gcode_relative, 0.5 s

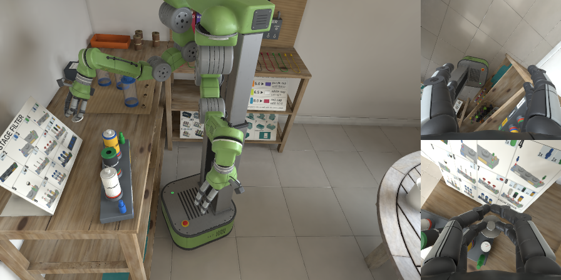R 583 -82 232, 51 17 -84, 19 -98 -9, 0, tips 18 -7 146, 18 6 146, -18 15 146, -18 -15 147. L 180 510 222, 0 0 -100, 98 20 0, 126, tips 18 74 147, 18 -74 147, -18 -74 147, -18 74 147. Base. Camera 474 953 965, -35 -64 -68, -91 41 8

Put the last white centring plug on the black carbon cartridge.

T1 G91 G1 X-42.1 Y107.2 Z6.5 A-1.4 B-5.0 C6.3 S0.0
